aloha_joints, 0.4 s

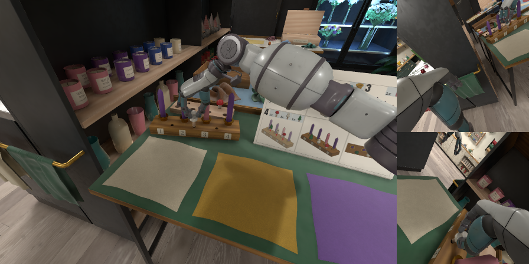R joints 117 26 -71 83 97 -69 -43, 828 61 106, 16 3 -99, -6 100 2, 12, tips 22 42 153, 30 73 154, 5 75 154. L joints -2 55 75 129 82 -94 5, 409 599 154, 0 0 -100, -100 0 0, 119, tips 21 13 152, 30 -130 154, 6 -130 154. Torso joints 282. Base. Head 4 37. Camera 264 6 445, 80 6 -60, 7 -100 0
[-0.029, 0.961, 1.316, 2.253, 1.432, -1.640, 0.087, 1.00, 0.021, 0.013, 0.152, 0.030, -0.130, 0.154, 0.006, -0.130, 0.154, 2.035, 0.451, -1.235, 1.447, 1.700, -1.196, -0.759, 0.10, 0.022, 0.042, 0.153, 0.030, 0.073, 0.154, 0.005, 0.075, 0.154, 0.282, 0.000, 0.000, 0.000, 0.069, 0.647]

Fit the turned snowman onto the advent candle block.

[-0.029, 0.961, 1.316, 2.253, 1.432, -1.640, 0.088, 1.00, 0.021, 0.013, 0.152, 0.030, -0.130, 0.154, 0.006, -0.130, 0.154, 2.032, 0.454, -1.235, 1.450, 1.699, -1.194, -0.759, 0.00, 0.022, 0.049, 0.150, 0.030, 0.069, 0.153, 0.006, 0.072, 0.152, 0.282, 0.000, 0.000, 0.000, 0.070, 0.646]
